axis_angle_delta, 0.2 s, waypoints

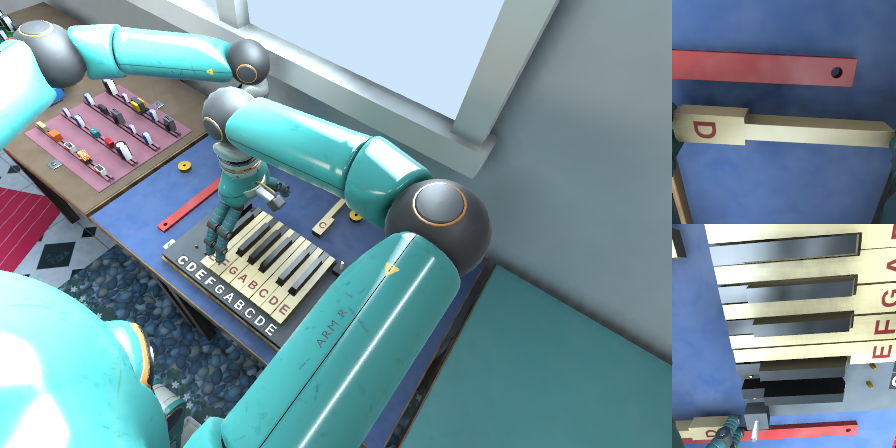R 429 42 72, -1 0 -100, -100 2 1, 126, tips 0 -89 137, 12 87 139, -12 87 138. L 580 168 26, -1 1 -100, 100 -1 -1, 126, tips 0 82 141, 12 -81 142, -12 -81 142. Base. Camera 188 -275 619, 50 29 -82, 59 -81 7

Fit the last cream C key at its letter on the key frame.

right position: 9.5 -4.8 1.3; rotation: -0.25 0.42 -0.87 0.8; thumb: 0.0 0.1 0.0; index: 0.0 0.1 0.0; middle: 0.0 -0.1 0.1
left position: -3.8 -1.9 6.6; rotation: 0.21 -0.29 -0.93 0.8; thumb: 0.0 -1.7 0.7; index: 0.0 1.5 0.6; middle: 0.0 1.4 0.5
base: -0.1 0.0 0.0
